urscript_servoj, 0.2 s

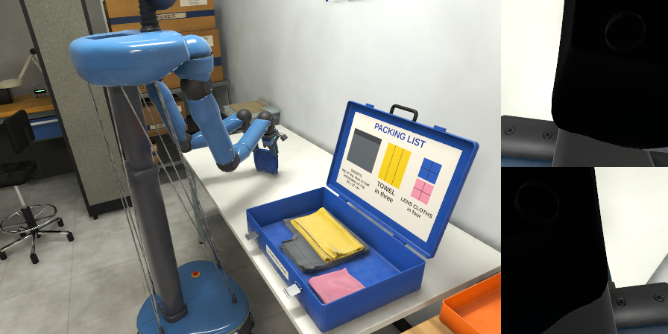R joints -21 14 99 2 -91 -94, 556 -28 139, 34 16 -93, 84 39 37, 11. L joints -27 8 107 -18 -100 -44, 507 75 141, 34 16 -92, -84 -39 -38, 11. Torso joints 737. Base. Camera -447 -1327 850, 49 76 -43, 82 -57 -7
servoj([-0.3609, 0.2371, 1.7323, 0.0343, -1.5884, -1.6408]) # right
rq_move(225) # right
servoj([-0.4671, 0.1428, 1.8634, -0.3078, -1.7476, -0.7641]) # left
rq_move(225) # left
set_torso([0.737])
set_base([0.000, 0.000, 0.0000])

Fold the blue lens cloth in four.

servoj([-0.3632, 0.2355, 1.7351, 0.0290, -1.5851, -1.6408]) # right
rq_move(239) # right
servoj([-0.4690, 0.1424, 1.8638, -0.3113, -1.7454, -0.7638]) # left
rq_move(232) # left
set_base([0.000, 0.000, 0.0002])
